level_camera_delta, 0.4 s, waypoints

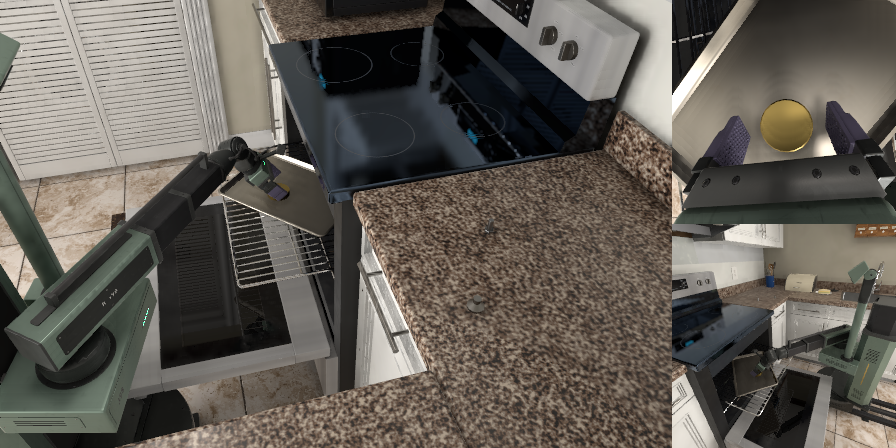R -176 1012 1262, 60 78 16, 26 -1 -96, 94. Base. Camera 1054, 0 68 73, 100 0 0

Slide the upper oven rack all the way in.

R379483421504500486500 B500500500
